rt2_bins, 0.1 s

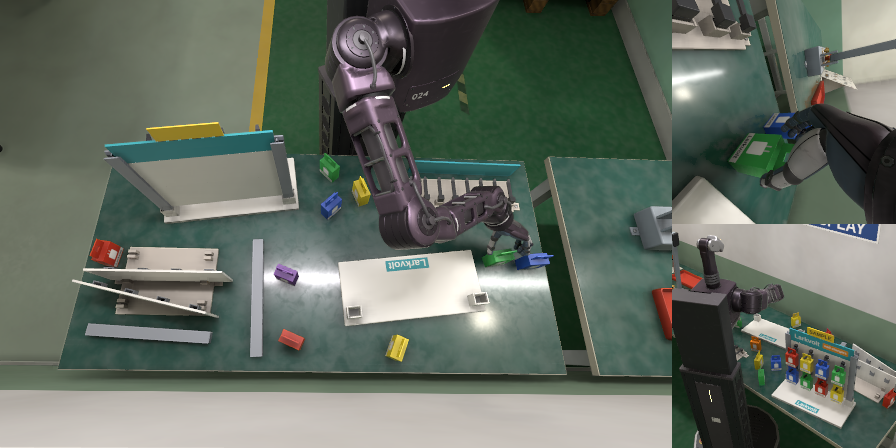R 460 126 73, 52 -15 -84, 28 96 0, 63, tips 12 2 105, 18 77 106, 3 77 105, -11 78 103, -24 78 91. Base. Camera 485 -410 920, -30 18 -94, 42 91 4

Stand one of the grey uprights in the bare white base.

0 125 129 134 128 128 128 56 128 128 128 128 128 128 128 128 128 128 128 128 128 128 128 128 128 128
